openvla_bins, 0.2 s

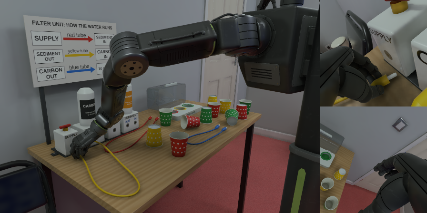R 541 -481 1154, -1 96 27, -55 -23 81, 81, tips 13 -10 103, 18 89 104, 3 90 105, -11 90 102, -24 88 86. L -298 179 851, -22 87 44, 79 -10 61, 8, tips 13 -30 104, 20 -51 105, 5 -51 105, -9 -34 53, -17 -33 48. Base. Camera 418, 1 -96 -27

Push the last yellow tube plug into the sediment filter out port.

128 128 128 128 128 128 255 128 128 128 128 128 128 128 128 128 128 128 128 128 128 128 128 128 128 128 128 128 0 128 128 128 128 128 128 128 128 128 128 128 127 128 127 127 128 128 128
